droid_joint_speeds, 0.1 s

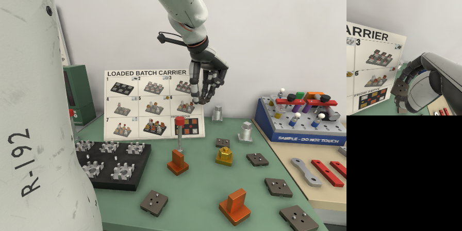R joints 11 1 101 -32 52 18, 632 -138 999, 1 1 -100, 84 -55 0, 45, tips 21 31 177, 34 98 178, 9 98 178, -14 60 80, -31 59 72. Torso joints 361. Base. Camera 18 -115 1180, 91 13 -40, 14 -99 -1

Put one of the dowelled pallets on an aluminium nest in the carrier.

[-0.75, -0.11, 0.12, -1.14, 0.97, 1.51, 0.78, 0.000, 0.000, 0.000, 0.000, 0.000, 0.000, 0.000, 0.000, 0.000, 0.000, 0.000, 0.000, 0.000, 0.000, 0.000, 0.000, 0.000, 0.000, 0.00]
